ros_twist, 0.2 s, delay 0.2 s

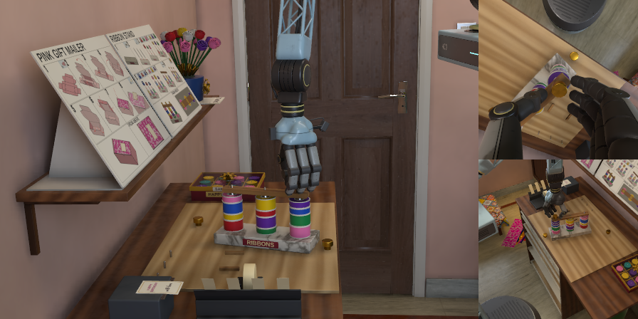R 601 64 188, 0 0 -100, -31 95 0, 41, tips 0 -33 176, 30 31 178, 0 31 178, -30 30 178. Camera 799 1703 680, -3 -97 -25, -100 5 -4

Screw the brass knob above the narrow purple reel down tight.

twist: {linear: {x: -0.012, y: 0.016, z: -0.001}, angular: {x: 0.02, y: 0.01, z: 1.40}}
gripper: {position: 0.041}
thumb: {thumb_x: 0.000, thumb_y: 0.000, thumb_z: 0.000}
index: {index_x: 0.000, index_y: 0.000, index_z: 0.000}
middle: {middle_x: 0.000, middle_y: 0.000, middle_z: 0.000}
ring: {ring_x: 0.000, ring_y: 0.000, ring_z: 0.000}
